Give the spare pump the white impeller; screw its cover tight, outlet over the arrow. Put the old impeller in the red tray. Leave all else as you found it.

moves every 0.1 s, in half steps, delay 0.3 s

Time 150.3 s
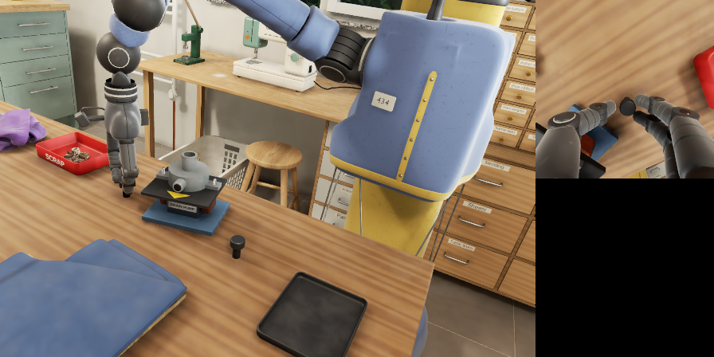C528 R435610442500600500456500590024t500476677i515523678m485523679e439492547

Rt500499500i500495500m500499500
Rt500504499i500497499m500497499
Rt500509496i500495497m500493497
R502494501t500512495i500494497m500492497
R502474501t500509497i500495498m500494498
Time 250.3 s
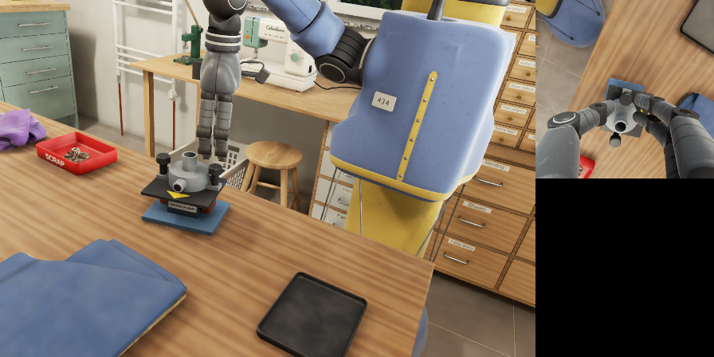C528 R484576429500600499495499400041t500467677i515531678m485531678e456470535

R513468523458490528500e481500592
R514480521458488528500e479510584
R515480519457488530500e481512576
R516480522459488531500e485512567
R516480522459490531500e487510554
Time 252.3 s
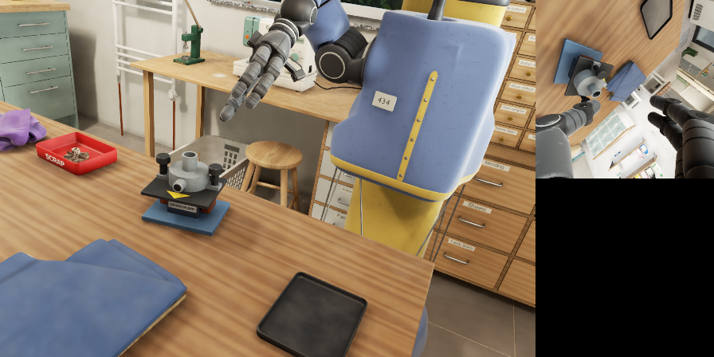C528 R490558437460558429534438430079t500448677i515550678m485550678e482440572

hold
R506498501
hold
hold
hold
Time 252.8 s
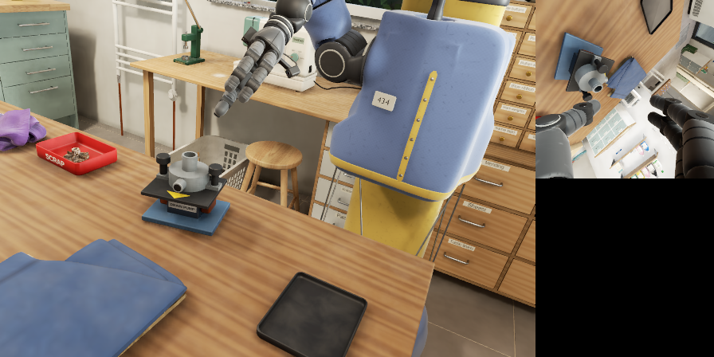C528 R489558438459558429533437430079t500448677i515550678m485550678e486437573

hold
hold
hold
hold
hold
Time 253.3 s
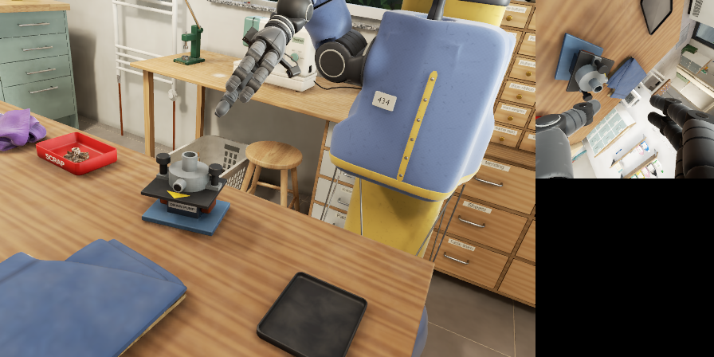C528 R489558438459558429533437430079t500448677i515550678m485550678e487437573

hold
hold
hold
hold
hold
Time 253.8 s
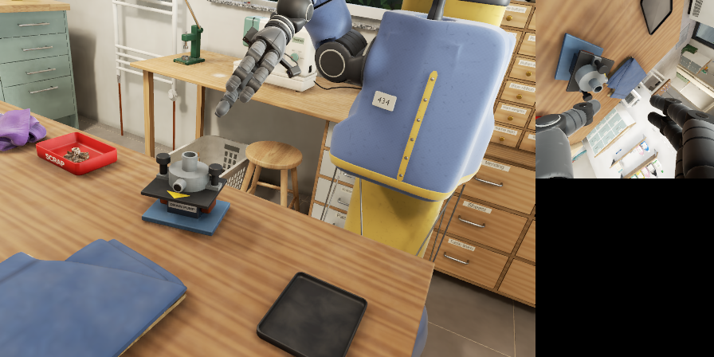C528 R489558438459558429533437430079t500448677i515550678m485550678e487437573

done
